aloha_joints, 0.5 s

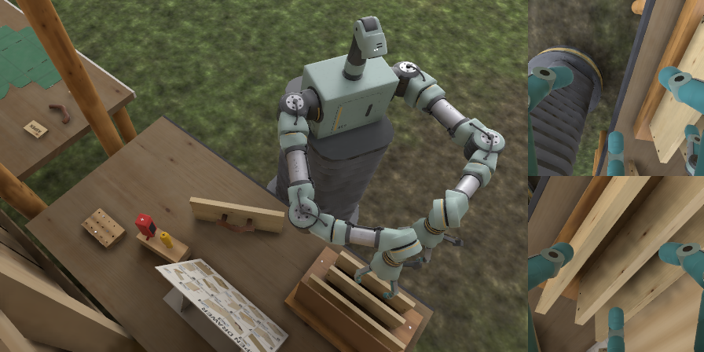R joints 80 20 -69 76 116 -134 151, 610 -149 955, 11 -12 -99, 61 -77 16, 89, tips 0 -53 147, 46 27 146, -45 26 147. L joints 96 12 -94 77 -118 106 14, 556 23 974, 1 -2 -100, 96 -29 1, 90, tips 0 53 146, 46 -27 147, -46 -26 146. Torso joints 357. Base. Camera 790 -622 2141, -48 20 -86, 36 93 2
[1.672, 0.216, -1.635, 1.347, -2.057, 1.854, 0.247, 0.63, 0.000, 0.053, 0.146, 0.046, -0.027, 0.147, -0.046, -0.026, 0.146, 1.393, 0.354, -1.201, 1.326, 2.024, -2.336, 2.629, 0.63, 0.000, -0.053, 0.147, 0.046, 0.027, 0.146, -0.045, 0.026, 0.147, 0.357, 0.000, 0.000, 0.000]

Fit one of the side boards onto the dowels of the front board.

[1.672, 0.216, -1.635, 1.349, -2.057, 1.853, 0.249, 0.63, 0.000, 0.053, 0.147, 0.046, -0.027, 0.147, -0.046, -0.027, 0.146, 1.376, 0.250, -1.142, 1.114, 2.045, -2.281, 2.657, 0.63, 0.000, -0.053, 0.147, 0.046, 0.027, 0.147, -0.046, 0.027, 0.147, 0.358, 0.000, 0.000, 0.000]
